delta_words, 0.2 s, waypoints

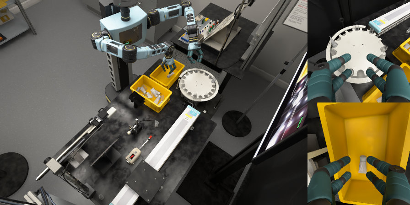R 184 1226 1069, 12 99 -11, -76 16 62, 32, tips 19 -24 131, 19 24 131, -19 24 131, -19 -24 131. L 365 1084 1041, 21 70 -68, -96 0 -29, 30, tips 19 23 131, 19 -23 131, -19 -23 131, -19 24 131. Base. Camera 2110, 5 85 53, 100 -5 0

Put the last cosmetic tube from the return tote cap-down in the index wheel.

R left 1 down 45 away 3 cw 1 tipleft 1 open 1i500500500m500500500r500500500 L right 0 close 1t500500500i500500500m500501500r500500500 B500500500
